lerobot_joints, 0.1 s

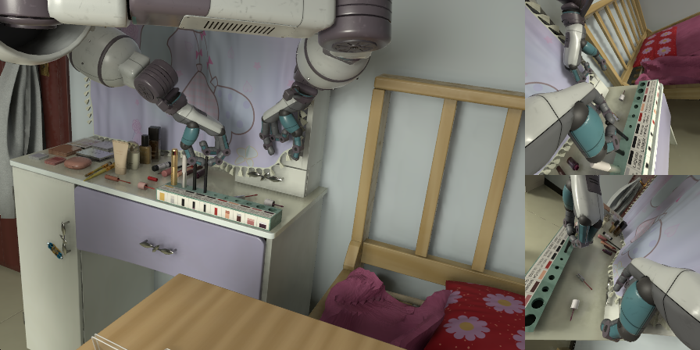R joints 112 50 -110 87 110 -42 -53, 781 -250 144, 13 -15 -98, 25 96 -11, 44, tips 21 14 150, 21 102 151, 9 54 93. L joints 101 29 -106 110 37 -48 61, 636 -106 107, 5 -4 -100, -74 67 -7, 0, tips 24 -45 132, 28 -68 134, 9 -54 90. Torso joints 487. Base. Camera -440 -879 551, 82 46 -33, 51 -86 8
{"right_j1.pos": 111.9, "right_j2.pos": 49.6, "right_j3.pos": -110.0, "right_j4.pos": 86.9, "right_j5.pos": 109.6, "right_j6.pos": -42.2, "right_j7.pos": -52.6, "right_grip.pos": 37, "right_thumb_x.pos": 21.2, "right_thumb_y.pos": 14.3, "right_thumb_z.pos": 150.0, "right_index_x.pos": 21.4, "right_index_y.pos": 102.2, "right_index_z.pos": 151.1, "right_middle_x.pos": 8.6, "right_middle_y.pos": 54.2, "right_middle_z.pos": 92.5, "left_j1.pos": 101.3, "left_j2.pos": 29.1, "left_j3.pos": -105.7, "left_j4.pos": 110.3, "left_j5.pos": 36.8, "left_j6.pos": -47.8, "left_j7.pos": 61.0, "left_grip.pos": 0, "left_thumb_x.pos": 23.9, "left_thumb_y.pos": -45.4, "left_thumb_z.pos": 131.8, "left_index_x.pos": 28.3, "left_index_y.pos": -68.4, "left_index_z.pos": 134.3, "left_middle_x.pos": 8.9, "left_middle_y.pos": -53.5, "left_middle_z.pos": 89.6, "t1.pos": 486.8, "forward.pos": 0.0, "left.pos": 0.0, "turn_left.pos": 0.0}

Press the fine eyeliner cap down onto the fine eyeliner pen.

{"right_j1.pos": 111.8, "right_j2.pos": 49.5, "right_j3.pos": -109.9, "right_j4.pos": 86.6, "right_j5.pos": 109.8, "right_j6.pos": -42.3, "right_j7.pos": -52.7, "right_grip.pos": 36, "right_thumb_x.pos": 21.0, "right_thumb_y.pos": 14.4, "right_thumb_z.pos": 150.0, "right_index_x.pos": 21.4, "right_index_y.pos": 102.2, "right_index_z.pos": 151.1, "right_middle_x.pos": 8.6, "right_middle_y.pos": 54.6, "right_middle_z.pos": 92.2, "left_j1.pos": 100.6, "left_j2.pos": 28.9, "left_j3.pos": -105.8, "left_j4.pos": 109.6, "left_j5.pos": 36.3, "left_j6.pos": -47.5, "left_j7.pos": 60.9, "left_grip.pos": 0, "left_thumb_x.pos": 26.9, "left_thumb_y.pos": -65.4, "left_thumb_z.pos": 121.8, "left_index_x.pos": 31.3, "left_index_y.pos": -49.4, "left_index_z.pos": 123.3, "left_middle_x.pos": 8.9, "left_middle_y.pos": -53.5, "left_middle_z.pos": 85.6, "t1.pos": 486.4, "forward.pos": 0.1, "left.pos": 0.0, "turn_left.pos": 0.0}
